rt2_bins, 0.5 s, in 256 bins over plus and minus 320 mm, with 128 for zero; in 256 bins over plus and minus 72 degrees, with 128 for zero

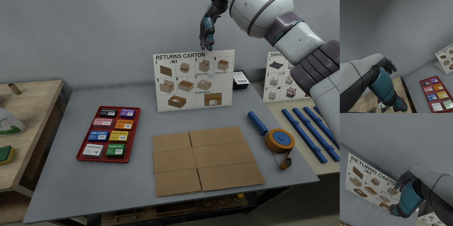R 885 -276 382, -41 0 -91, 91 -2 -41, 54, tips 21 21 153, 30 96 155, 5 96 154. L 627 358 738, 0 -1 -100, -100 -2 0, 104, tips 22 4 153, 30 -120 155, 6 -120 154. Base. Head -8 49. Camera 176 -9 754, 66 -9 -75, -13 -99 0

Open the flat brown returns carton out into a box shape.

0 88 95 128 127 108 126 120 128 127 128 128 128 128 128 128 128 132 72 134 128 128 132 104 128 123 128 128 133 128 128 133 128 128 128 128 128 128
